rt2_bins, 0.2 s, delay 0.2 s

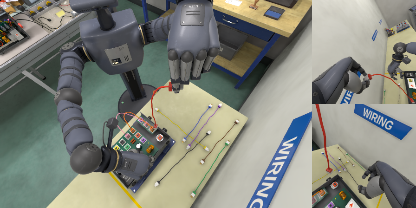R 681 0 310, -21 17 -96, 63 77 0, 11, tips 15 28 124, 15 66 125, 6 43 74, -10 40 66, -22 39 59. L 614 134 616, 28 -13 -95, -86 41 -31, 5, tips 16 -32 124, 16 -58 125, 6 -45 63, -10 -43 56, -22 -42 51. Base. Camera 762 62 862, -44 6 -90, 30 95 -8

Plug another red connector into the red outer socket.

0 127 129 128 128 128 128 225 128 128 128 128 128 128 128 128 128 128 128 128 128 128 128 128 128 128 128 128 128 255 129 128 128 128 128 128 128 128 128 128 128 128 128 128 128 128 128 128
